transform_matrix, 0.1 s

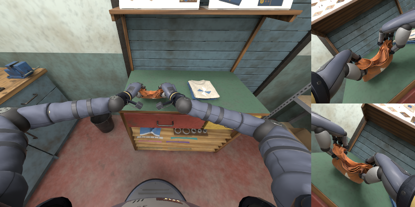R 610 -32 911, 54 29 -79, 77 20 60, 4, tips 16 39 123, 20 58 125, 4 58 125, -13 53 121, -28 54 110. L 612 74 910, 52 -31 -79, -77 24 -60, 4, tips 17 -40 123, 21 -59 126, 4 -59 125, -13 -54 122, -28 -55 109. Base. Head 0 47. Camera 130 0 1332, 68 0 -73, 0 -100 0
right matrix: -0.333 0.773 0.541 0.610 0.936 0.204 0.286 -0.032 0.111 0.602 -0.791 0.911; gripper: 0.004; thumb: 0.016 0.039 0.123; index: 0.020 0.058 0.125; middle: 0.004 0.058 0.125; ring: -0.013 0.053 0.121; little: -0.028 0.054 0.110
left matrix: -0.378 -0.765 0.521 0.612 -0.919 0.239 -0.314 0.074 0.116 -0.598 -0.793 0.910; gripper: 0.004; thumb: 0.017 -0.040 0.123; index: 0.021 -0.059 0.126; middle: 0.004 -0.059 0.125; ring: -0.013 -0.054 0.122; little: -0.028 -0.055 0.109
base: 0.000 0.000 0.000
head: -0.002 0.819

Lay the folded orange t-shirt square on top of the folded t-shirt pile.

right matrix: -0.325 0.808 0.491 0.621 0.936 0.203 0.286 -0.032 0.131 0.553 -0.823 0.923; gripper: 0.000; thumb: 0.017 0.055 0.117; index: 0.020 0.047 0.121; middle: 0.004 0.053 0.123; ring: -0.013 0.052 0.121
left matrix: -0.370 -0.800 0.472 0.623 -0.920 0.244 -0.307 0.074 0.130 -0.548 -0.826 0.922; gripper: 0.000; thumb: 0.017 -0.055 0.117; index: 0.020 -0.048 0.121; middle: 0.004 -0.053 0.123
base: 0.000 0.000 -0.001
